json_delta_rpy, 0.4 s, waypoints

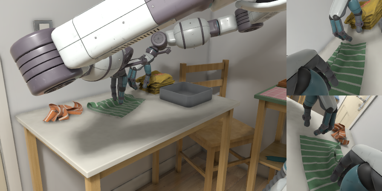R 726 -238 78, 1 1 -100, 44 90 2, 32, tips 21 32 153, 30 84 154, 6 84 155. L 660 -21 79, 3 -2 -100, -83 55 -3, 31, tips 21 -32 153, 30 -84 155, 5 -84 154. Camera -117 753 439, 61 -73 -30, -77 -64 0

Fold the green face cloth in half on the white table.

{"right": {"position": {"x": -3.7, "y": 0.0, "z": -19.8}, "rotation": {"roll": 0.0, "pitch": 0.1, "yaw": 0.1}, "thumb": {"thumb_x": 0.3, "thumb_y": 0.5, "thumb_z": 0.0}, "index": {"index_x": 0.0, "index_y": 0.1, "index_z": 0.0}, "middle": {"middle_x": 0.0, "middle_y": 0.1, "middle_z": 0.0}}, "left": {"position": {"x": -9.5, "y": -0.4, "z": -21.2}, "rotation": {"roll": -0.2, "pitch": -0.3, "yaw": 0.4}, "grip": 0.27, "thumb": {"thumb_x": 0.3, "thumb_y": -0.5, "thumb_z": 0.0}, "index": {"index_x": -0.1, "index_y": 0.8, "index_z": 0.0}, "middle": {"middle_x": 0.1, "middle_y": 0.8, "middle_z": -0.1}}}
